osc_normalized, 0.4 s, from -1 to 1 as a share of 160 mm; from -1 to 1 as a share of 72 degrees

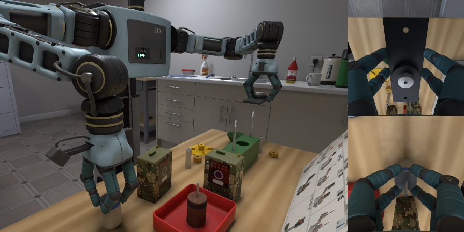R 401 -388 55, 0 0 -100, -100 1 0, 12, tips 19 -14 129, 19 14 130, -19 13 129, -19 -14 130. L 483 205 186, 0 0 -100, 100 0 0, 49, tips 18 32 131, 19 -33 131, -19 -33 131, -19 32 131. Base. Camera 693 -576 298, -60 76 -25, 78 62 2

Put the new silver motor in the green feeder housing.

[0.001, 0.003, 0.191, 0.000, 0.000, 0.000, 1.00, 0.000, 0.000, 0.000, 0.000, 0.000, 0.000, 0.000, 0.000, 0.000, 0.000, 0.000, 0.000, 0.000, 0.000, 0.000, 0.000, 0.000, 0.000, 0.38, 0.000, 0.000, 0.000, 0.000, 0.000, 0.000, 0.000, 0.000, 0.000, 0.000, 0.000, 0.000, 0.000, 0.000, 0.000]
